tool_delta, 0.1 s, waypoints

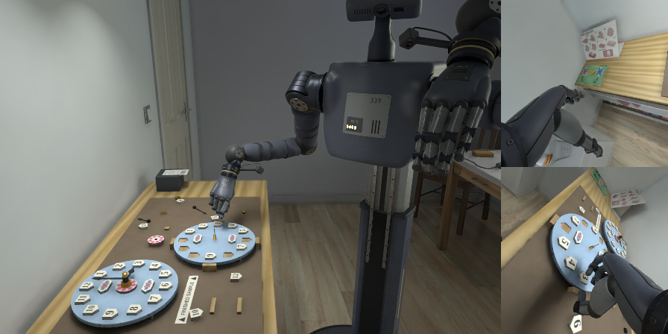R -108 544 1144, -21 98 5, -18 1 -98, 19, tips 17 23 106, 17 71 108, 7 44 73, -10 40 65, -22 39 58. L 273 151 514, 0 100 0, 66 0 75, 96, tips 15 12 123, 21 -106 124, 4 -106 125, -12 -107 122, -28 -104 102. Base. Camera 607, -1 30 95, 100 2 0

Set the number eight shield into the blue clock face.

R425438516502505511499t500500500i500500500m500500500r500500501l500500501 L500500500 B500500500
